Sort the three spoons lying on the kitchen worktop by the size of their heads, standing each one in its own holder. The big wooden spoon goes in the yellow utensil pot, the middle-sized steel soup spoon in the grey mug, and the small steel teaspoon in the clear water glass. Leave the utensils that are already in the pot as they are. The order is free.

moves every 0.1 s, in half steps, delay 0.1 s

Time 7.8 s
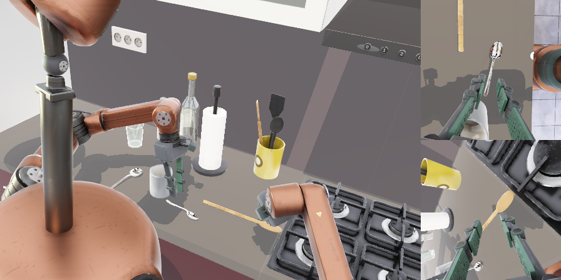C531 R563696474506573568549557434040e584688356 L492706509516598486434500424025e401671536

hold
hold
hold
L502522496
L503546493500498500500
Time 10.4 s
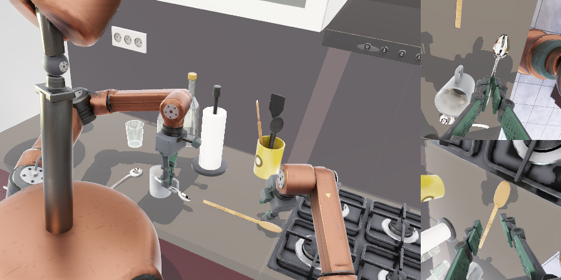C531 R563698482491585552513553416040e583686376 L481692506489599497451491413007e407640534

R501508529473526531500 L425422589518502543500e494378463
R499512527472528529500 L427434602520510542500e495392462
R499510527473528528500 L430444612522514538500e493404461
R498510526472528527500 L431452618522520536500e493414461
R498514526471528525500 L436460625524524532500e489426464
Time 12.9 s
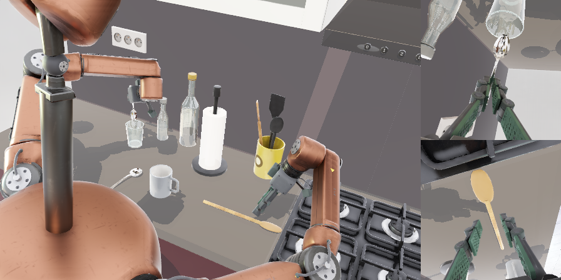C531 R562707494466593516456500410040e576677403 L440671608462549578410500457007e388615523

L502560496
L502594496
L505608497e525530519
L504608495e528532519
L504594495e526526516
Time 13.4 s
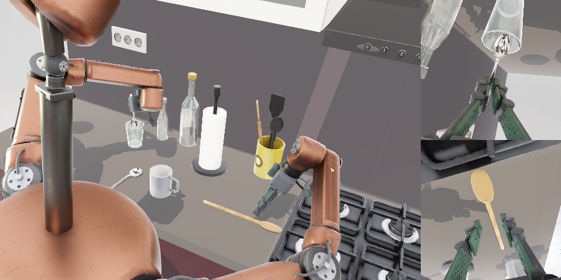C531 R562707494466593516456500410040e576677403 L440683608462549578410500457007e390619525

L502572496
L500550497
L500530497
L500516497500500500510
hold
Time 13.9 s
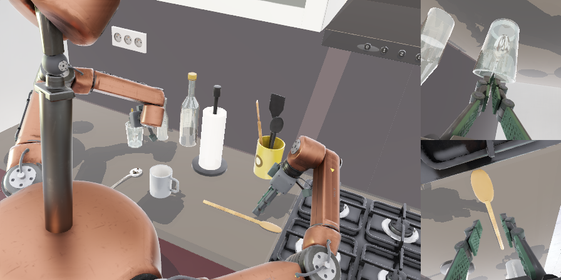C531 R562707494466593516456500410040e576677402 L441698607462549579410500457007e394623528

L500502500
hold
L500500500
hold
hold
R494522502 L505482487
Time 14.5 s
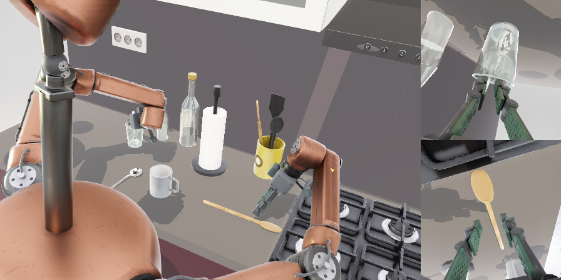C531 R562707494466593516456500410040e576677403 L441698607462549579410500457017e395624528

R490544502 L512464475
R483562504 L519440457
R485564503 L526422446
R486552505 L528410439
R491540504500500500460 L528406439500500500540
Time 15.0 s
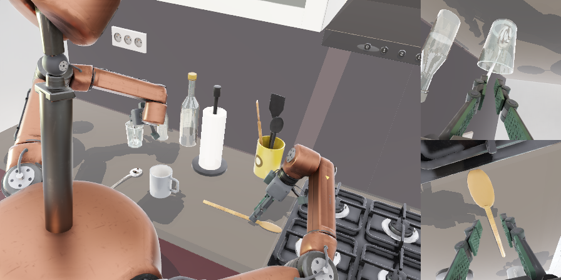C531 R560717495466593516456500410040e575683402 L445688600463549579410500457017e393619525

R492524503 L524408444500498500540
R496514501 L520418452500498500540
L514442468500498500538
hold
R500500500
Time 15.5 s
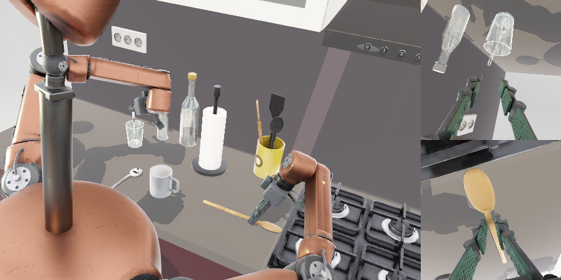C531 R559720495466593516456500410013e575684402 L448674591463549579410500457042e392613523

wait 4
L499500498
hold
hold
hold
R500484500502498499500 L496506488499496491476
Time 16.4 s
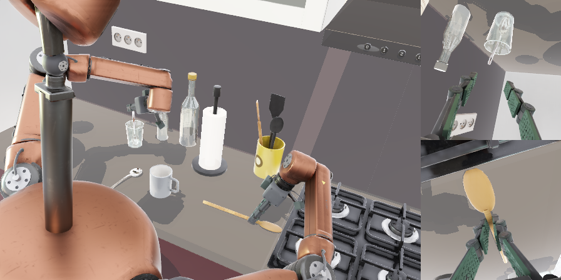C531 R559720495466593516456500410010e575684402 L449673591462549579410500457060e393613522

R501466502503498498500 L496514476498490480500
R501450502511494492500 L493522466498484465500
R502442503519490485500 L493524461497480458500e469506497
R505442504526486477500 L493526459497478453500e465506495
R509440506532482473500 L493524459497476453500
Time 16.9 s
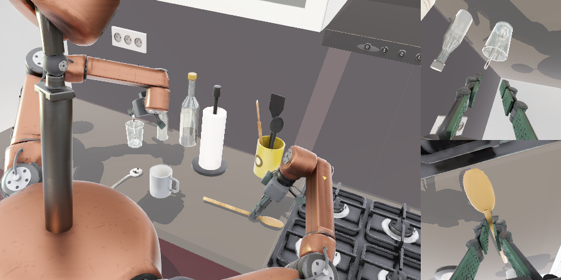C531 R559713496471593521459508409010e577681400 L448676586465556575415515449036e388614522

R512438506535480470500 L493524459497474453500
R514438510537480469500 L493522459497472453500
R515436511536480468500 L493524459495472455500
R519436513535480466500 L493524459495472455500
R523436516535480466500 L491524460495470455500
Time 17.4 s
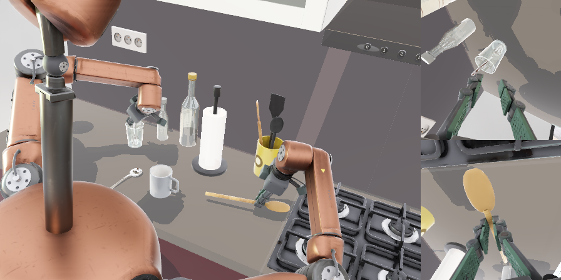C531 R562701497486591540476536410010e581678392 L447681578473568568434538435036e380616521

R526436516536480465500 L490524458495470455500
R529436517535480463500 L492524457495468457500
R533436519535480463500 L492524457495468457500
R535434522533480463500 L494522456495468457500
R537436525533480463500 L492524457495468457500
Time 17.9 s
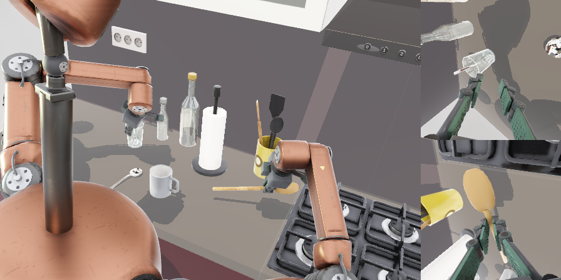C531 R567690501499582558497558418010e583675386 L445686571480576562460551424036e374619521

R540436526531480461500 L492524457493468459500
R543436526531480461500 L492524457493468459500
R547436528530482459500 L492522457491468460500
R551436531530482459500 L492522457491466460500
R551436535530482459500 L492522457491466460500
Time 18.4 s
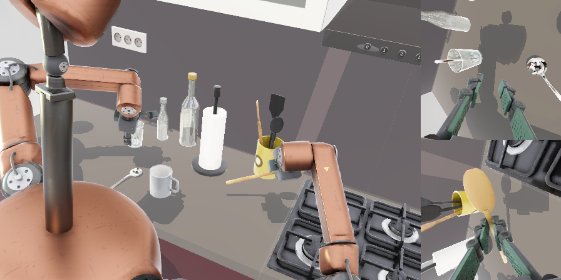C531 R575677506509566574524571434010e584674381 L444690562490583555493555417036e365622518

R554436536529480458500 L492524457491466460500
R556436539529480458500 L491524455490466461500
R556434539526480457500 L491522455489466459500
R557434543525480456500 L491522455487466460500
R558436548524480457500 L491522455487466460500
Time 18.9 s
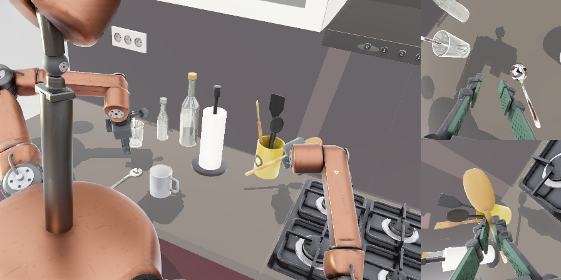C531 R586665513515547587552571453010e585674379 L442695554501587549527547416036e355626515

R558436552522478455500 L491522455486466463500
R559436557521478456500 L491522455486468463500
R555434562519478457500 L491522455486468463500
R552436568516478457500 L491524455486468463500
R544438577513476459500 L491524455484468463500
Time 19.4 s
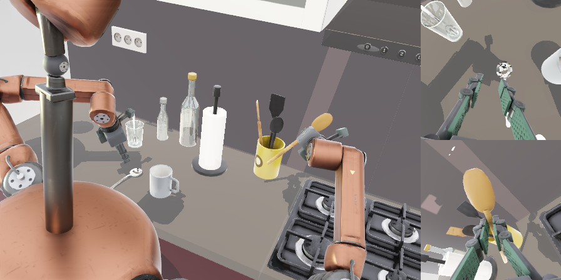C531 R598651525511529595579555474010e582674388 L440700544516589543558527423036e343632507

R533440586510476459500 L491526455482468464500
R516448596507474461500 L490526458482470467500
R494456604505474462500 L490528461485474471500
R468468608503472466500 L492520471489484481500
R445482604500470468500
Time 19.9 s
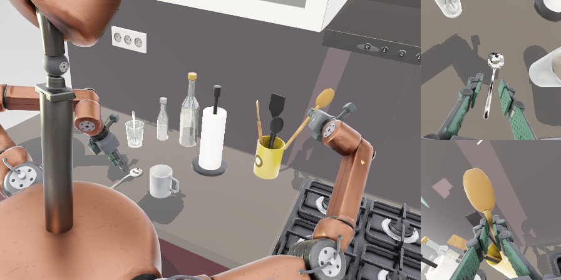C531 R603640543500522597594533492010e573667410 L438705536527588538577504436036e334636500

R434492590496470473500 L498504494
R432500574494472477500
R448502548494480485500
hold
hold
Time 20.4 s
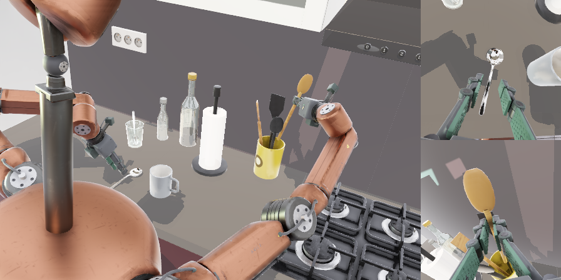C531 R592639559486526596598518510010e561655426 L438706535529588537578500437036e333637499

hold
hold
hold
hold
hold
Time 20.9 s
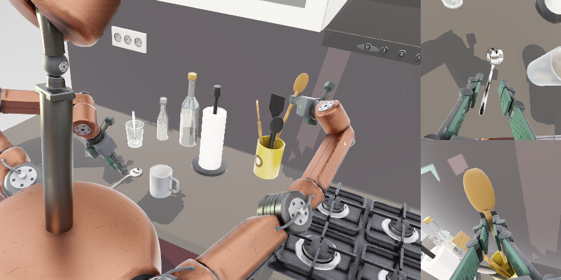C531 R591639559485527595598517511010e560655427 L438706535529588537578500437036e333637499

R499498498
hold
R499498498
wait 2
R500528500
R501558504498500501500
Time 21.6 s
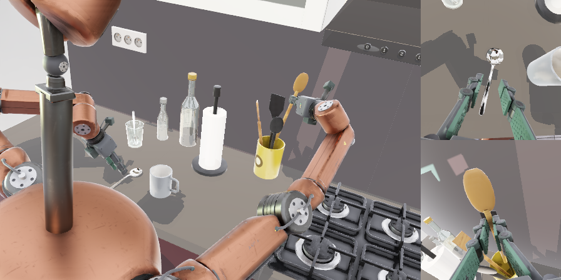C531 R591639559485527595598517510010e560655426 L438706535529588537578500437036e333637499

R503594508497500502500
R502614510497498502500
R502624510495498503500
R501624512495500503500
R504612509
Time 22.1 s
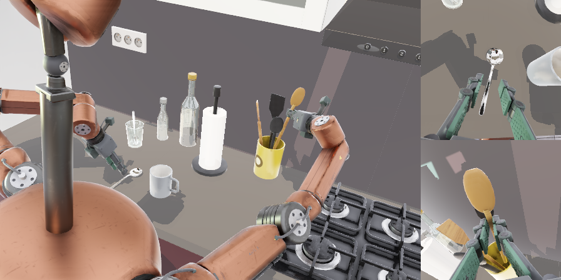C531 R591658561484528595598519511010e561667426 L438706535529588537578500437036e333637499

R503598508496500501500
R501574504
R501550502498500501500
R498530501498500501500
R500516500498500501514
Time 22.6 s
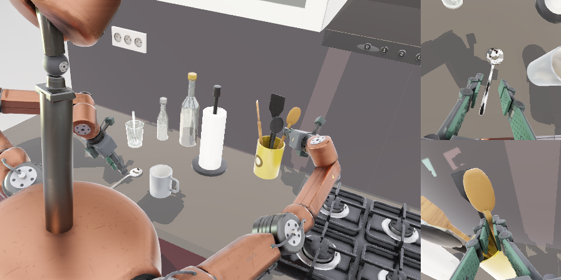C531 R592675562484530594598520510010e559674427 L438706535529588537578500437036e333637499

hold
R500502500
hold
hold
hold
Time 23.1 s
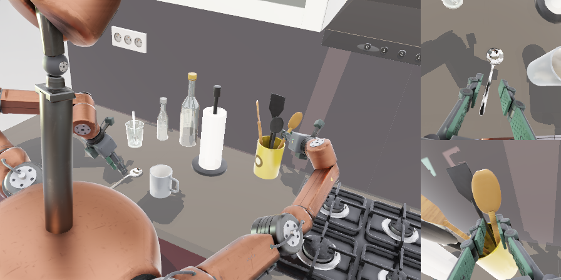C531 R592677562484531594597520510025e559674427 L438706535529588537578500437036e333637499

R504496478 L503520505
R508494455 L508540509
R515488426e553554426 L512558514
R518482407 L515562514
R517466395 L511552512
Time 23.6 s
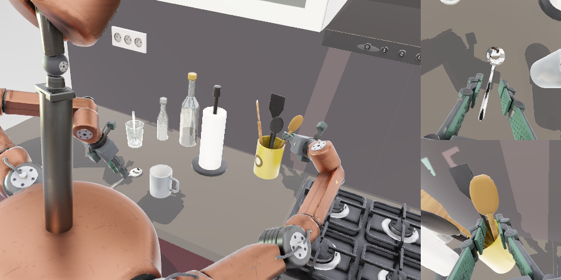C531 R593676556485531594598520509025e563678421 L439712536529588536578500437036e335636501

R516452394500498500535 L506540508500498500464
R514442400 L503524505
R513440413 L502512503
R509456440 L502506503
hold
